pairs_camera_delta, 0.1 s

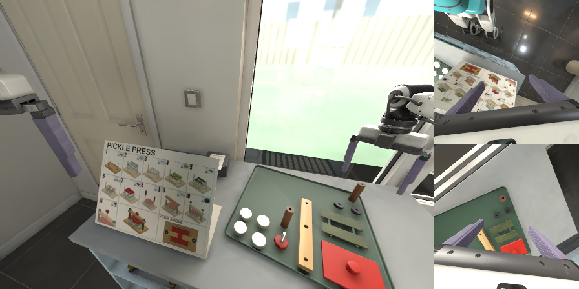R 506 110 499, 3 91 41, 51 34 -79, 128. L -345 56 278, 0 86 51, -97 13 -22, 128. Base. Camera 522, 0 -86 -51

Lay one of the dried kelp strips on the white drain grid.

R: position x=-1 y=+3 z=+0 rotation rx=+0.2 ry=-0.8 rz=-0.2 | L: position x=+0 y=+0 z=+0 | base forward=+0 left=+0 turn_left=+0.0
